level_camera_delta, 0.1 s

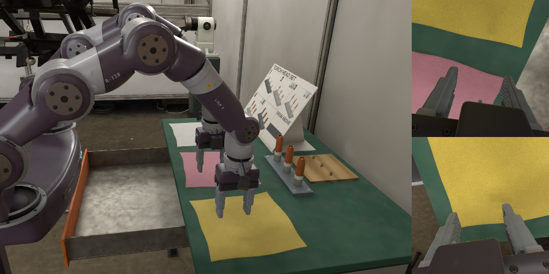R 88 504 687, -1 100 0, 97 1 24, 60. L 36 499 895, 0 100 1, -97 0 -25, 62. Base. Camera 1414, 2 41 91, 100 -4 0

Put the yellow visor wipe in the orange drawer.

R499500500500500500500 L500500500500500500500 B531473500
